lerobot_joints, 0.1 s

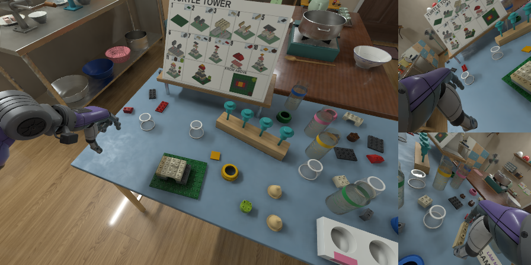R joints 13 48 43 75 72 -75 -52, 351 -604 835, 0 0 -100, 98 18 0, 38, tips 15 10 124, 15 83 125, 6 44 64, -10 42 56. L joints 46 67 -32 118 54 -57 22, 472 269 888, 0 0 -100, -94 34 -1, 50, tips 15 -2 124, 15 -91 125, 6 -44 74, -10 -40 66. Torso joints 437. Base. Head 0 52. Camera 159 0 1313, 61 0 -79, 0 -100 0
{"right_j1.pos": 13.0, "right_j2.pos": 48.1, "right_j3.pos": 42.6, "right_j4.pos": 75.0, "right_j5.pos": 71.6, "right_j6.pos": -75.0, "right_j7.pos": -51.5, "right_grip.pos": 40, "right_thumb_x.pos": 14.7, "right_thumb_y.pos": 10.4, "right_thumb_z.pos": 124.5, "right_index_x.pos": 14.9, "right_index_y.pos": 83.3, "right_index_z.pos": 125.4, "right_middle_x.pos": 6.2, "right_middle_y.pos": 43.7, "right_middle_z.pos": 63.8, "right_ring_x.pos": -10.3, "right_ring_y.pos": 42.1, "right_ring_z.pos": 56.4, "left_j1.pos": 46.3, "left_j2.pos": 67.5, "left_j3.pos": -32.2, "left_j4.pos": 118.1, "left_j5.pos": 53.9, "left_j6.pos": -56.6, "left_j7.pos": 22.2, "left_grip.pos": 52, "left_thumb_x.pos": 15.0, "left_thumb_y.pos": -2.1, "left_thumb_z.pos": 124.0, "left_index_x.pos": 15.1, "left_index_y.pos": -91.0, "left_index_z.pos": 125.5, "left_middle_x.pos": 6.2, "left_middle_y.pos": -43.7, "left_middle_z.pos": 74.0, "left_ring_x.pos": -10.0, "left_ring_y.pos": -40.4, "left_ring_z.pos": 65.7, "t1.pos": 436.9, "forward.pos": 0.0, "left.pos": 0.0, "turn_left.pos": 0.0, "pan.pos": 0.0, "tilt.pos": 52.1}

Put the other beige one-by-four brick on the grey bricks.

{"right_j1.pos": 9.8, "right_j2.pos": 48.4, "right_j3.pos": 45.8, "right_j4.pos": 87.8, "right_j5.pos": 70.2, "right_j6.pos": -79.2, "right_j7.pos": -38.8, "right_grip.pos": 25, "right_thumb_x.pos": 16.0, "right_thumb_y.pos": 30.2, "right_thumb_z.pos": 122.4, "right_index_x.pos": 16.5, "right_index_y.pos": 64.5, "right_index_z.pos": 123.4, "right_middle_x.pos": 6.3, "right_middle_y.pos": 44.7, "right_middle_z.pos": 62.8, "right_ring_x.pos": -10.3, "right_ring_y.pos": 43.1, "right_ring_z.pos": 55.4, "left_j1.pos": 46.3, "left_j2.pos": 67.4, "left_j3.pos": -32.2, "left_j4.pos": 118.0, "left_j5.pos": 53.9, "left_j6.pos": -56.6, "left_j7.pos": 22.1, "left_grip.pos": 52, "left_thumb_x.pos": 15.0, "left_thumb_y.pos": -1.9, "left_thumb_z.pos": 124.0, "left_index_x.pos": 15.1, "left_index_y.pos": -91.8, "left_index_z.pos": 125.4, "left_middle_x.pos": 6.2, "left_middle_y.pos": -43.7, "left_middle_z.pos": 74.1, "left_ring_x.pos": -10.0, "left_ring_y.pos": -40.8, "left_ring_z.pos": 65.6, "t1.pos": 436.9, "forward.pos": -0.1, "left.pos": 0.3, "turn_left.pos": 0.0, "pan.pos": -0.1, "tilt.pos": 51.9}
